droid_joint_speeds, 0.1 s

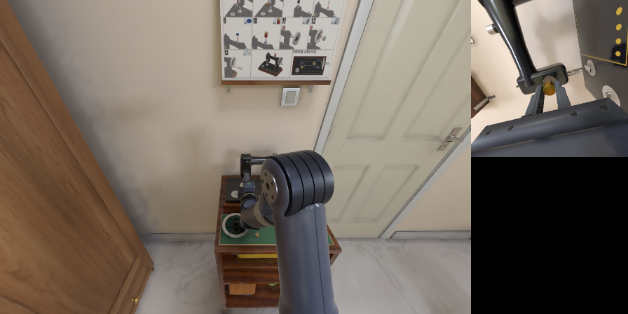R joints -17 35 112 18 -59 80, 609 101 165, 100 2 0, 0 0 -100, 24. Torso joints 356. Base. Head 0 32. Camera 31 154 644, 85 0 -53, 0 -100 0

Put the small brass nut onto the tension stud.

[0.00, 0.02, -0.07, 0.01, 0.04, -0.01, 0.85, 0.000, 0.000, 0.000, 0.00, 0.00, 0.00]
